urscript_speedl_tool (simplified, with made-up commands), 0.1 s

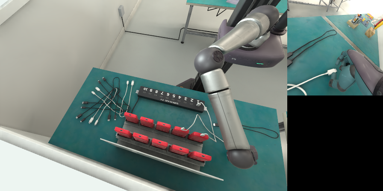R 415 723 56, -1 99 11, 100 1 1, 14, tips 17 27 107, 17 68 108, 7 44 74, -10 40 66, -21 39 60. Base. Camera 754, -5 89 45, 100 6 0

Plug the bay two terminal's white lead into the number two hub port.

speedl(in_tool([-0.002, 0.002, 0.014, -0.05, -0.11, -0.66]), a=5)
rq_move(219)
set_thumb([0.000, 0.000, 0.000])
set_index([0.000, 0.000, 0.000])
set_middle([0.000, 0.000, 0.000])
set_ring([0.000, 0.000, 0.000])
set_little([0.000, 0.000, 0.000])
set_base([0.000, 0.000, 0.00])
